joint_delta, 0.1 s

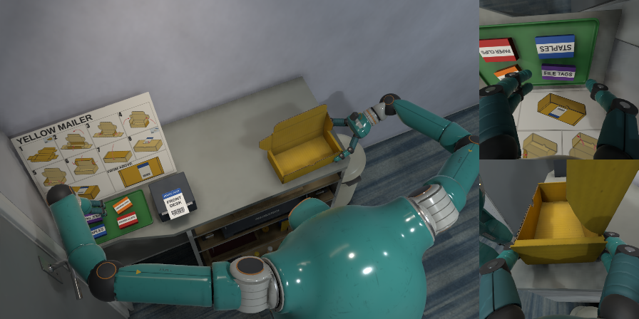R joints 35 65 -39 86 139 -67 -5, 426 -217 881, -2 92 -40, 100 3 1, 104, tips 0 -61 146, 12 60 147, -12 60 147. L joints 65 88 -69 66 105 -68 -105, 488 596 918, 18 -2 -98, 12 99 0, 83, tips 0 51 146, 12 -49 147, -12 -50 147. Torso joints 480. Base. Camera -247 338 2332, 45 -16 -88, -39 -92 -4

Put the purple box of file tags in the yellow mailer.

R499498498498498500499485t500526501i500476501m500476501 L486477500479496518494499t500501500i500500500m500500500 B500500500
